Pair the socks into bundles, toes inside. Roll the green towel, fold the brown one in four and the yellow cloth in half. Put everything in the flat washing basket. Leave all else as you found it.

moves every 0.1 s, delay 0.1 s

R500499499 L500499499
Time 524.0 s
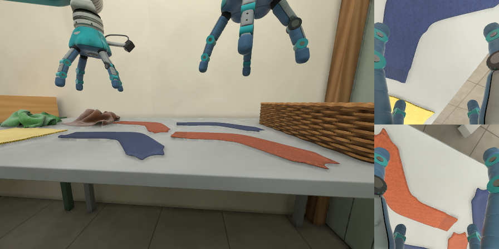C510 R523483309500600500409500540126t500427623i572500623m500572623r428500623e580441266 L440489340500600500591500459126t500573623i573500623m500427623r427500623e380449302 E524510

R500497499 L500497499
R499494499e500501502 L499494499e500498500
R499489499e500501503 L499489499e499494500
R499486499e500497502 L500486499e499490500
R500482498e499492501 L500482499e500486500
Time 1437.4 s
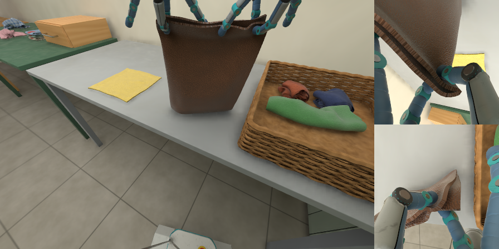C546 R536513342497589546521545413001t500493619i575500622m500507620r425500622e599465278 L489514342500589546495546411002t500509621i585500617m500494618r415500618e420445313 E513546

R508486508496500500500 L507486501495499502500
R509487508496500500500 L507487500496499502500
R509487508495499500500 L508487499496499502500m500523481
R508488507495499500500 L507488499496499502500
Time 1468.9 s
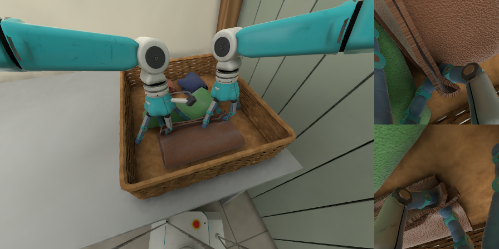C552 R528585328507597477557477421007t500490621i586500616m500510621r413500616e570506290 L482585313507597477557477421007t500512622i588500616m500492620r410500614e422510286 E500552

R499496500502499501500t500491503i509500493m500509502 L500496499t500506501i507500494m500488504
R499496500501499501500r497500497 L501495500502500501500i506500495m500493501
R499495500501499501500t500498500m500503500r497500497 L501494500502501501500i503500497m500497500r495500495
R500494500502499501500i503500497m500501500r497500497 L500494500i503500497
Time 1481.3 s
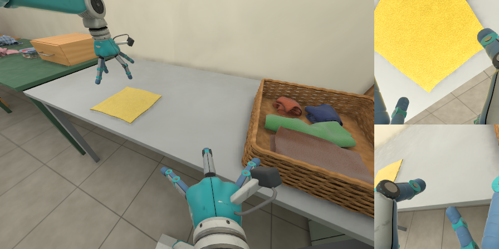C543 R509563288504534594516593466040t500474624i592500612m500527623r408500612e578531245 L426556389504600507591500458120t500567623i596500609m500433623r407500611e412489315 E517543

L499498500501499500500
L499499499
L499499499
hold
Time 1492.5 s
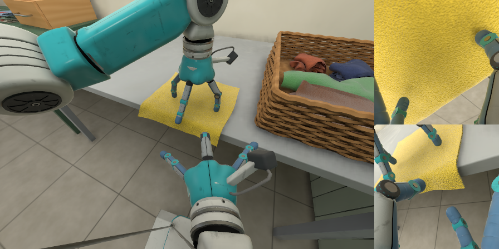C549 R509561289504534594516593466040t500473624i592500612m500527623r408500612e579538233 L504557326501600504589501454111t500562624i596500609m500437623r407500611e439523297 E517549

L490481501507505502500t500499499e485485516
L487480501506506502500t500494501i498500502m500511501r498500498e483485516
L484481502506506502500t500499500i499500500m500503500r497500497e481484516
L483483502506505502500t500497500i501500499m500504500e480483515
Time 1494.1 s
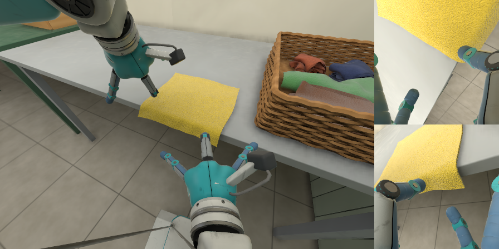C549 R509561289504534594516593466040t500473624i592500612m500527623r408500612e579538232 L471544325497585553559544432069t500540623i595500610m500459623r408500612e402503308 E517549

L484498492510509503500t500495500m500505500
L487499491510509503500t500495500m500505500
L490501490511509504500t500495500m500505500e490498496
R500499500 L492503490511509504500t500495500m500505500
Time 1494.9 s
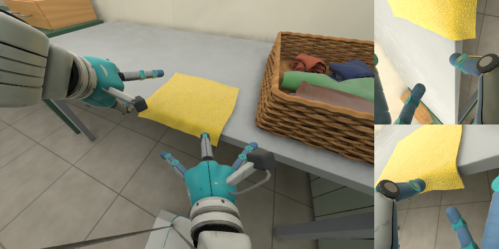C549 R509562289504534594516593466040t500473624i592500612m500527623r408500612e579538232 L462546318508564576534570437042t500528623i595500610m500472622r408500612e391502302 E517549

R501502500 L494512490511509503500t500497500i501500499m500504500r497500497
R500501501 L495512491511509504500t500504502i502500498m500495503r495500496
R500501501 L496512493511510504500t500498500i501500499m500503500r497500498
R500502501 L497512494510510503500t500501501i503500497m500497501e497503496
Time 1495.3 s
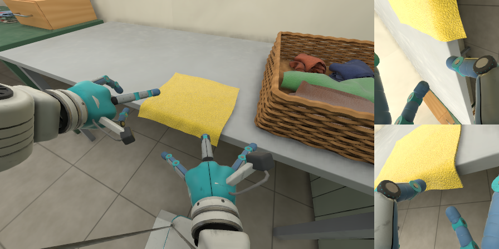C549 R509563289504534594516593466038t500474624i592500612m500526623r408500612e579538232 L460552314516552584521581446035t500525623i594500611m500477622r407500611e388505298 E517549

R500502500 L499513495508508503500r498500498
R501502500 L502514497507507503500
R501502500 L503515496507506502500t500501500
R500502501 L505516495506506502500
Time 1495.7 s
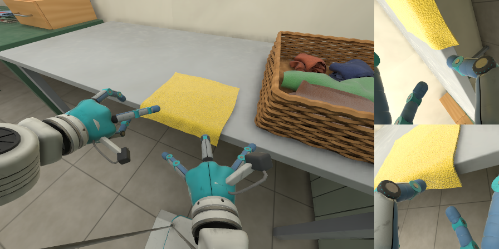C549 R509564290504534594516593466038t500474624i592500612m500526623r408500612e579538232 L460558313525541588511589456037t500525623i594500611m500475623r404500609e388508295 E517549

R500502501 L507517495506506502500
R501502501 L507516496506505502500e510511498
L504510497504503501500
R500500500
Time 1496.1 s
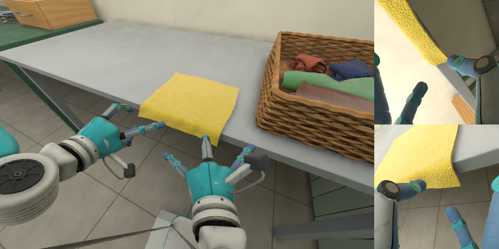C549 R509565290504534594516593466038t500474624i592500612m500526623r408500612e579538232 L463565311530534589506593463038t500526623i594500611m500475623r404500609e391513294 E517549

hold
L500499500
R500499500t500498500m500502500 L500499501t500502500m500498500
R500501504 L502501505
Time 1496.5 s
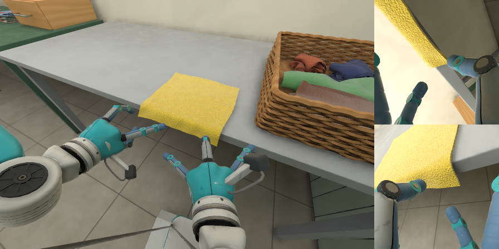C549 R509566290504534594516593466039t500474624i592500612m500526623r408500612e579538232 L463565311530534589506593462039t500526623i594500611m500474623r404500609e391513294 E517549

R500504509t500497500m500503500 L504503509t500503500m500496500
R501505511t500497500m500503500 L506504510
R501504510t500497500m500503500 L506504510t500504500m500496500
R501502510t500497500m500503500r498500498 L506502509
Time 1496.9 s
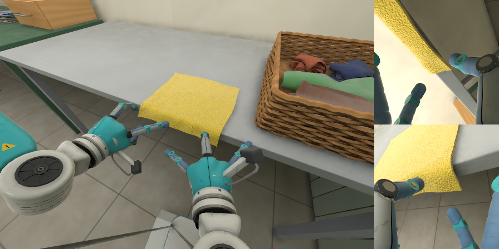C549 R510568294504534594516593466046t500470624i592500612m500529623r408500612e578537234 L465567315530534589506593463046t500530623i594500611m500470623r404500609e393513295 E517549

R502501510m500503500 L505501509m500497500
R503500510r496500496 L505500510
R504499511t500498500m500502500 L504499511t500501500e505496507
R504498511 L504498512
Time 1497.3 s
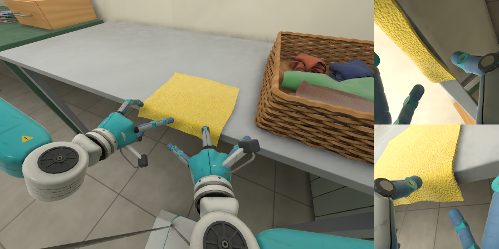C549 R511568299504534594516593466050t500468624i592500612m500532623r408500613e578537235 L467568319530534589506593462051t500532623i594500611m500468623r404500609e394513296 E517549

R504498510m500501500 L505498511t500501500m500499500
R503498508 L503498508
R502497505t500502499m500498499 L502498505t500499500i502500498m500501500
R501496502t500506498i503500497m500493498r497500497 L501496502t500495499m500507499r501500501
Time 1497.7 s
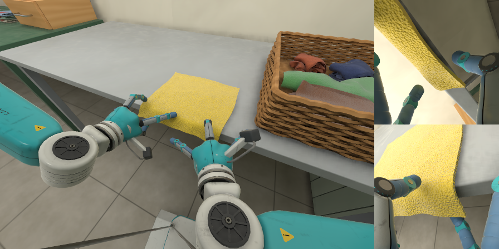C549 R512568303504534594516593466052t500467624i592500612m500533623r408500612e579536237 L469567323530534589506593462052t500533623i594500611m500467623r404500609e395511298 E517549

R501494500t500504500i504500496m500497500r496500496 L500495500t500497500m500503500r499500500
R501493498t500503499i504500497m500496499r496500497 L499493498t500496499m500505499r500500501
R500493497t500508498i502500499m500488497r498500499 L500493497t500491497i501500499m500513496r503500502
R500493497t500501500i503500497m500499500r497500497 L500493497t500499500i503500497m500501500r500500499
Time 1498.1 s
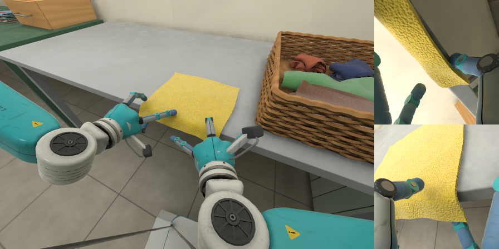C549 R512566302504534594516593466039t500473622i594500611m500526622r406500611e580535238 L469565323530534589506592462039t500526622i593500612m500474622r405500610e395510299 E517549

R499493497t500506499i500500499m500491498r500500499 L499494497t500494498i502500498m500509497r501500501
R499494497t500499502i503500497m500501502r497500497 L498494497t500501502i504500496m500498502r498500498
R499495497t500502501m500499502 L498495496t500499502m500501502
R499495497t500502501i504500496m500500502r496500496 L499495497t500499502m500500503
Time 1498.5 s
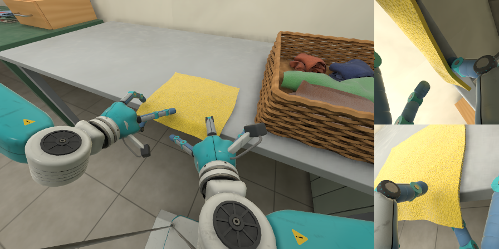C549 R512563301504534594516593466033t500476623i593500612m500523622r407500612e581535237 L468563322530534589506592462034t500524623i592500612m500477622r405500609e394509299 E517549

R499494497t500505498i503500498m500493498r497500498 L499495498t500496501m500503501r499500499
R499494498t500502500i503500497m500497500r497500497 L499494499t500496498i504500497m500505498r499500500
R499495499t500503499m500494498 L500494499t500491496i501500499m500513494r501500502e501496503
R499495500t500508497i499500501m500488495r501500501 L500495499t500498499i503500497m500502499r500500501
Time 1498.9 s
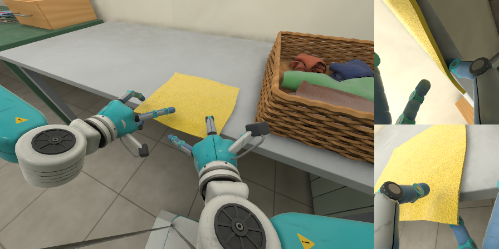C549 R512562301504534594516593466025t500480622i595500610m500518622r405500610e581535238 L468561322530534589506592462022t500519622i594500611m500483621r403500608e394509299 E517549

R500495500t500500501i501500499m500500501r499500499 L500496500t500496499i501500499m500505498r503500502
R500496501t500502500i499500501m500496499r501500501 L499496500t500504502i502500498m500495503r500500499
R500496501t500498502i501500499m500505503r499500499 L500496501t500497499i499500501m500505498r501500500
Rt500502499i502500499m500497499r498500498 Lt500501502i501500499m500497503r497500497
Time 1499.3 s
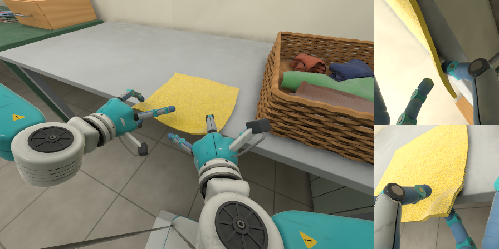C549 R512561301504534594516593466018t500483622i593500611m500514621r407500611e581535238 L468560322530534589506592462020t500518622i595500609m500485621r408500612e393508299 E517549

Rt500499501i503500497m500504502 L500498500t500497499i500500501m500503499r497500497
Ri502500498r497500497 Lt500501501i501500499m500496502r495500496
Lt500501501
Li501500499
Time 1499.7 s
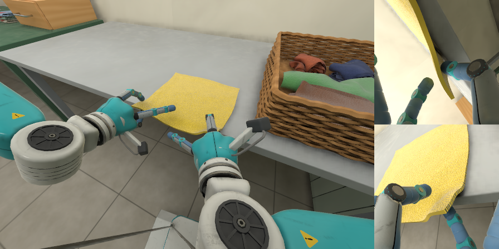C549 R512560301504534594516593466022t500482623i596500609m500517623r406500611e581535238 L468560322530534589506593462020t500517622i594500610m500484622r406500611e393508300 E517549

Li502500498
Li503500497
Rt500502500m500498500 Lt500498500i502500498m500502500
R500500499t500503499i499500501m500495498r498500498 L500500499t500496498m500505498
R500501498t500503500i501500500m500497500 L500501498t500497500m500502500
R501501498t500503499i499500500m500495498 L500501498t500497499m500504499
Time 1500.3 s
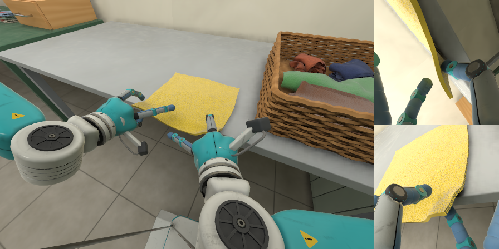C549 R512561301504534594516593466018t500484622i596500609m500515622r407500611e581535238 L468560322530534589506593462017t500515622i594500611m500485622r404500609e393508299 E517549

R501500498t500509496i497500502m500488494r499500499 L500501499t500492496i500500499m500512494r502500502
R500500499t500501500i500500499m500498500r497500497 Lt500499500i502500498m500502500r500500499
Rt500504498i501500499m500493497r498500499 Lt500495498i501500499m500507497r501500501
Rt500497502i504500496m500504503r496500497 Lt500503502i504500496m500496503r499500499
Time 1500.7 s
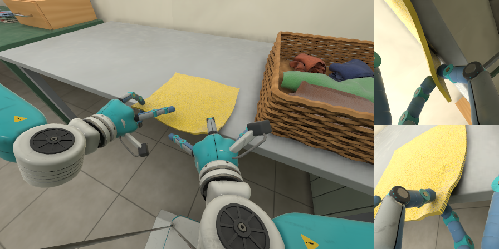C549 R512561301504534594516593466006t500489621i592500612m500508620r407500612e581535237 L468561322530534589506593462007t500511621i592500612m500491620r406500610e394508299 E517549

Rt500502499i503500497m500498499r498500498 Lt500498499i503500498m500503499r499500499
Rt500506497i501500499m500492495r502500501 L500499499t500493497i500500499m500510495r502500501
Rt500513493i498500501m500483489r505500504 Lt500486492i497500502m500519487r504500503
R500499499t500518488i497500502m500476481r505500504 Lt500482488i495500504m500524481r505500504
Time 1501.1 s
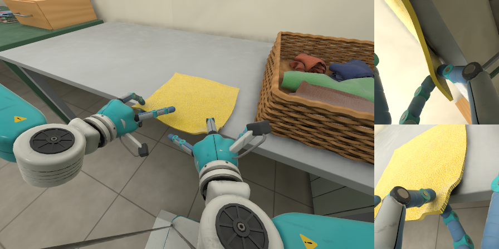C549 R512561301504534594516593466002t500491620i591500613m500506619r409500613e581535237 L468561322530534589506592462002t500508620i592500612m500493620r409500613e394509299 E517549

Ri497500502m500475480r503500502 Lt500482487i495500504m500525479r503500503
Rt500517488i498500501r502500502 Lt500482487i494500504r502500502
Li494500504m500526479r502500501
Ri501500499r501500500 Li494500504
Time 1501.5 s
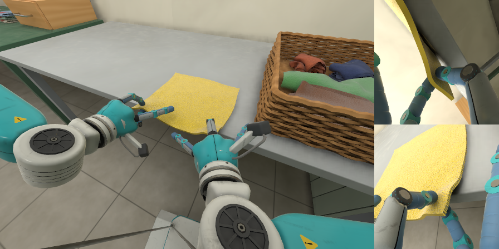C549 R512561300504534594516593466001t500492620i583500619m500506619r414500617e581535237 L468561321530534589506592462000t500507620i586500616m500494619r413500616e394509299 E517549

Li494500503
Rr503500502 Li496500502
Rr505500503 Lr497500498
Li497500502
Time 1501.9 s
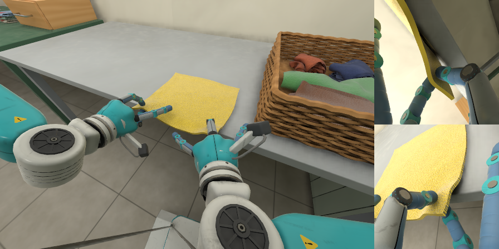C549 R512561300504534594516593466001t500492620i581500620m500506619r416500618e581535237 L468561321530534589506592462000t500508620i580500620m500494620r419500620e394509299 E517549

R500498500499500500500r502500501 Li496500502
R500494501498500500500r501500501 L500495500499499501500i497500501
R501490503497500500500r501500500 L500490500497499501500i499500500
R502488504497500500500r501500500 L501486501496499500500i499500500
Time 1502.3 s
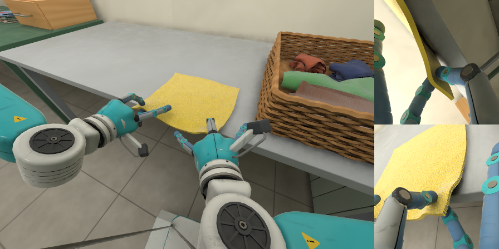C549 R512560301504536593516592464001t500492620i581500620m500506619r419500620e581534238 L468560322529536589505592461000t500508620i576500622m500494620r418500619e393507300 E517549

R503486504497500499500r499500499 L501486502496499500500
R503485505496499499500r501500500 L501486503497499501500
R503485506496499500500r503500501 L501485503497499501500e501490507
R504485506497500500500 L502484503497498501500e502489509
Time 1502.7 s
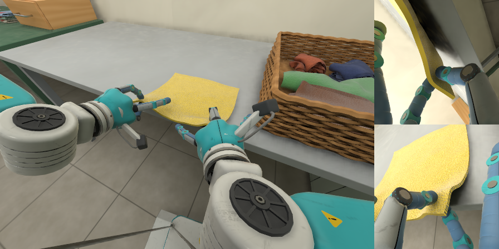C549 R513555303503541591518590459001t500492620i581500620m500506619r421500620e583532241 L469555323528541587505590456000t500508620i575500622m500494619r418500619e392503302 E517549

R505484506497500500500r503500501 L502484502496498501500
R504483507495499500500t500517488 L502483503495498501500
R504483507493499499500 L502482504494498501500
R505481508493499499500 L504482505493498501500
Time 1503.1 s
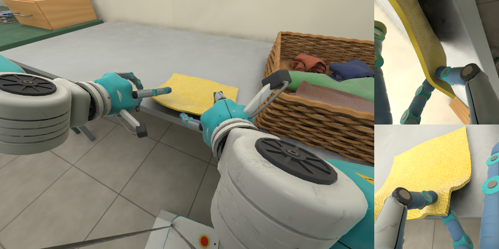C549 R515548306503547588518587454001t500492620i581500620m500506619r425500622e585529245 L469548324525547585505587450000t500508620i575500622m500494619r418500619e393499305 E517549

R507480509493499500500m500474479 L505481506493497501500
R508480510493499500500 L505480507493497501500e505483511
R508480511493500499500 L505479506493498501500
R507479511493499499500 L506479506493498501500
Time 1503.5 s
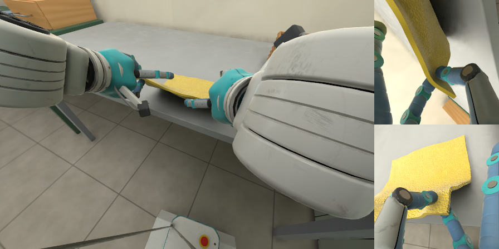C549 R518541310502556583520581445001t500492620i581500620m500506619r425500622e586525250 L471540327521556580506581442000t500508620i575500622m500494619r417500619e394492309 E517549

R508479511492499499500 L507479506493497501500
R509479511493499499500 L507479506493497501500
R508479511493499500500 L507479506493498501500
R508479510492499500500 L507479506492497501500e508481509
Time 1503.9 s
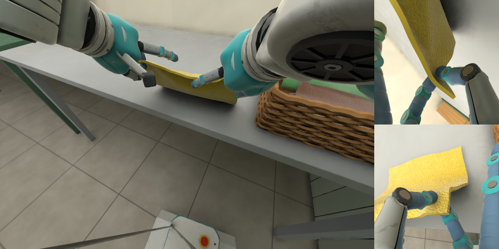C549 R522532315501565576522574437001t500493620i581500620m500506620r425500622e587519256 L474532329518565574507574434000t500508620i575500622m500494619r417500619e397485312 E517549

R509479510492499499500 L507480505492497502500
R510480511491499499500 L508480504491497502500
R510480511491499499500 L508480504491497501500t500481486
R509479511492499499500 L509479504492497501500
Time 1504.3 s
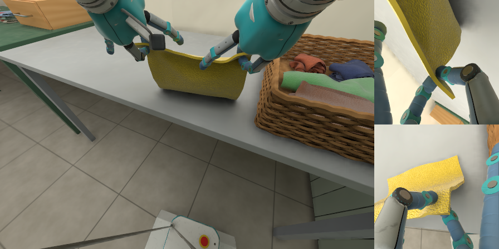C549 R525525319501573569523567429001t500493620i581500620m500507620r425500622e588514260 L477525331513573567508567426000t500508621i575500622m500495619r417500619e400480315 E517549

R510480511492499500500t500517488 L509479503492497502500
R510480510491499500500e503480513 L509480503491497501500
R510480510491499499500e506473515 L509480503491497501500
R510481510491499499500e508468515 L509481503492497501500
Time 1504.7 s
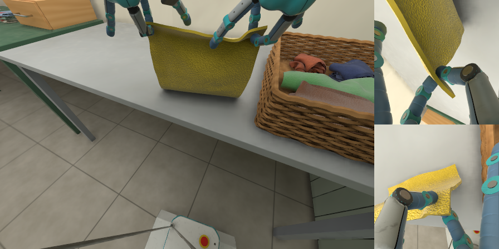C549 R529517324500581559525557421000t500493620i581500620m500507620r425500622e588506266 L481517333509581558510557418000t500508621i575500622m500495619r417500619e405474318 E517549

R510481509492499500500e509469512 L509482502492497501500e512486505
R509482508493499500500e508471510 L509483501492498502500
R508483508493499499500e507471509 L508482501493498501500
R508484508493499499500e505471508 L507483501494498501500
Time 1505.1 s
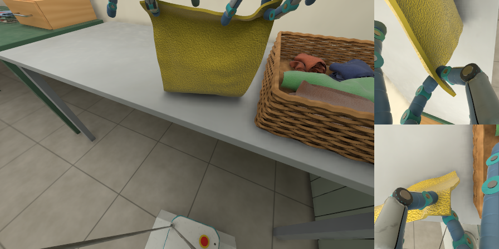C549 R533510328500588548527546416000t500493620i581500620m500507620r425500622e592493271 L485510333505588547512547412000t500508621i575500622m500495619r417500619e411468320 E517549

R508484508493499500500e506471506 L507485501494498501500
R509484508494499500500e505472505 L508485501493498501500e511487502
R509485507494499499500e504473504 L508485501493498501500e510481502
R508486507493499499500e503473503 L508485500494498501500e511483501
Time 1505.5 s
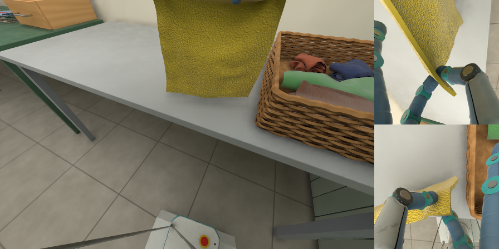C549 R537503331500592539529537412000t500493619i581500620m500507620r425500622e594480274 L488503334502592538514538408000t500508621i575500622m500495619r417500619e415464321 E517549

R507486506494499500500e501475503 L507487499494498501500e511490501
R504490503496499500500m500473478e501485501 L504491499496498500500
R501496501e499495501 L501496500499499500500
hold
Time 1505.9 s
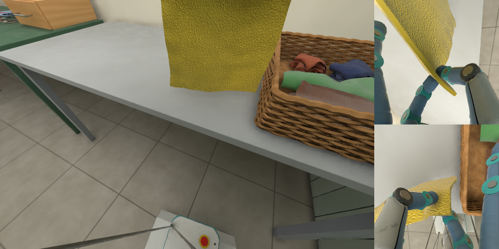C549 R540499334500595530530529409000t500493619i581500620m500507620r425500622e595470275 L491499334500595530516530406000t500508621i575500622m500495619r417500619e419459322 E517549

hold
hold
hold
R500497499 L500497498
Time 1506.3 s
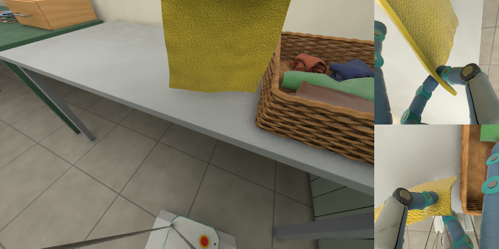C549 R540499334501595530530529409000t500493619i581500620m500507620r425500622e595470275 L491499334500595531516530406000t500508621i575500622m500495619r417500619e419459322 E517549

R500492499e501492499 L500492498e501500500
R500484499e501483499 L500485499e502496500
R500478499e501477499 L499479499e502491500
R500475498e500477499 L499475498e502489500
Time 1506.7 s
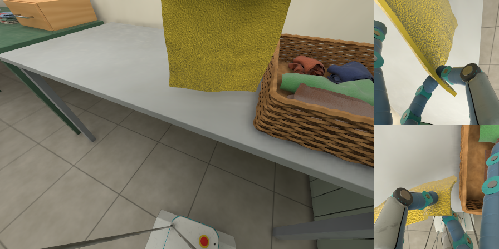C549 R540499334500595531530529409000t500493619i581500620m500507620r425500622e595469275 L491498334500595531516530406000t500508621i575500622m500495619r417500619e420461322 E517549

R500474499e500476499 L500475499e502486500
R500478499e500479499 L500478499e502486500
R500481499e500481499 L500481499e501487500
R500481499e500481499 L500480499e501486500
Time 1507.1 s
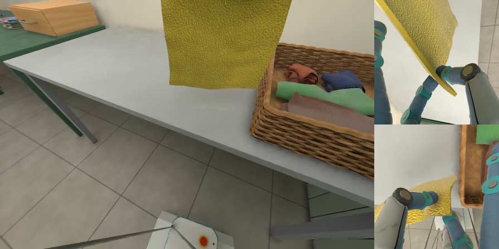C549 R540497334501595531530529409000t500493619i581500620m500507620r425500622e595466275 L491497334500595531516530406000t500508621i575500622m500495619r417500619e421463321 E517549

R499480499e500480499 L500480499e501486500
R500480499e500481499 L499480499e501487500
R500480499e500481499 L499480499e501486500
R500479499e500480499 L500479499e502485500
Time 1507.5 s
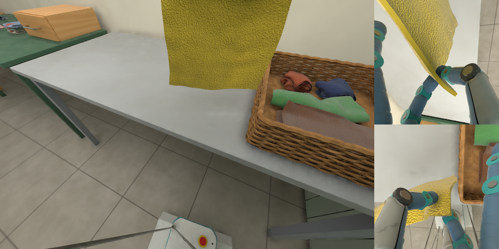C549 R540497334501595531530529409000t500493619i581500620m500507620r425500622e595466275 L491497334500595531516530406000t500508621i575500622m500495619r417500619e421465321 E517549

R499478499e500478500 L500478499e502485499
R499480499e500479499 L500480498e502488499
R499485499e501483499 L499486498e502492499
L499493499e503500499
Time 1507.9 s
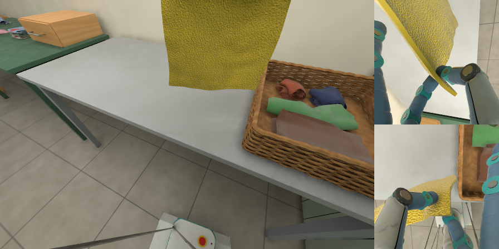C549 R540499334501595531530529409000t500493619i581500620m500507620r425500622e595467275 L491499334500595531516530406000t500508621i575500622m500495619r417500619e422469321 E517549

hold
hold
R500497499
hold
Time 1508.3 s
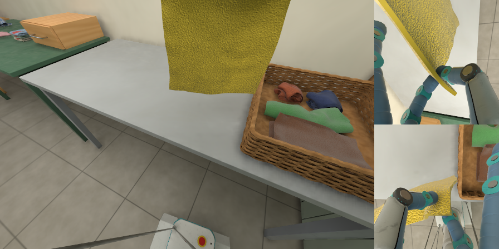C549 R540500334500595530530529409000t500493619i581500620m500507620r425500622e595468274 L491500334500595531516530406000t500508621i575500622m500495619r417500619e422472321 E517549

hold
L500498499
hold
Ri503500498
hold
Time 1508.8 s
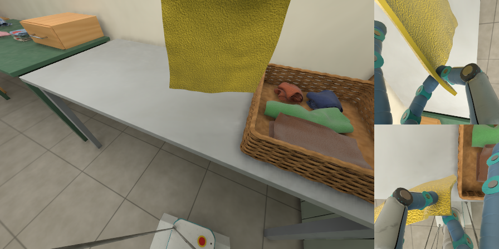C549 R540500334500595531530529409000t500493619i581500620m500507620r425500622e595468274 L491500334500595531516530406000t500508621i575500622m500495619r417500619e422472321 E517549

hold
hold
B504500494
B514500482
R501499500 B524499465
